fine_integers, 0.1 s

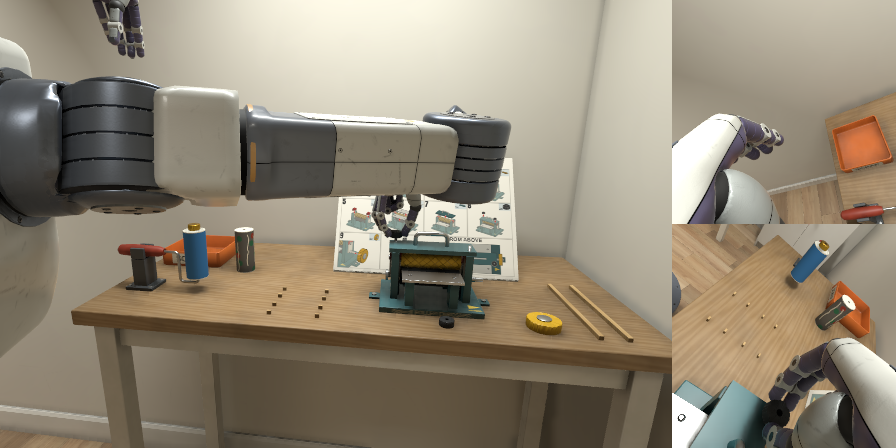R 433 -588 137, -1 1 -100, 27 96 0, 17, tips 15 31 124, 24 63 125, 7 62 125, -10 43 56, -22 42 51. L 512 -97 476, 0 0 -100, -100 0 0, 96, tips 15 12 123, 21 -106 124, 4 -106 125, -13 -107 122, -28 -104 102. Base. Camera -299 -344 335, 96 -16 -24, -16 -99 1
43290,-58847,13714,-4231,-31009,-66,1700,1537,3078,12417,2392,6324,12513,653,6232,12507,-1017,4334,5565,-2194,4181,5117,51179,-9738,47596,22215,-22213,-2,9600,1505,1197,12309,2111,-10565,12424,396,-10618,12530,-1255,-10691,12154,-2816,-10437,10222,0,0,0

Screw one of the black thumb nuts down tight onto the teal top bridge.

43163,-58795,13616,-4232,-31012,-66,251,1658,4617,11951,2256,5543,12293,615,5464,12214,-1048,4281,5576,-2123,4091,5201,51183,-9741,47591,22214,-22214,-3,9600,1503,1197,12309,2112,-10565,12424,396,-10618,12530,-1257,-10691,12154,-2817,-10437,10222,0,1,-1
